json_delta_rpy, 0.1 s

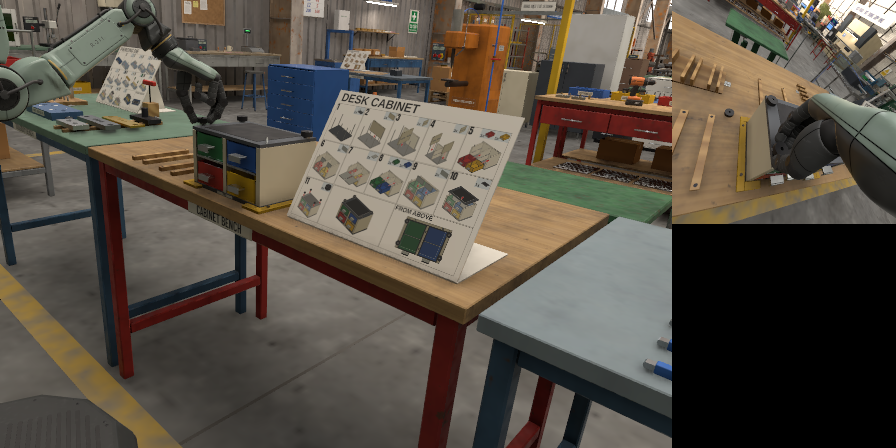R 506 145 1032, 6 0 -100, 99 -14 6, 20, tips 19 35 149, 31 74 150, 9 74 150, -13 52 67. Base. Camera 241 -1134 1233, 43 84 -34, 90 -43 6

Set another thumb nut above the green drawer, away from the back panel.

{"arm": {"grip": 0.19, "thumb": {"thumb_x": -0.4, "thumb_y": -1.6, "thumb_z": 0.1}, "index": {"index_x": 0.0, "index_y": 1.1, "index_z": 0.1}}}
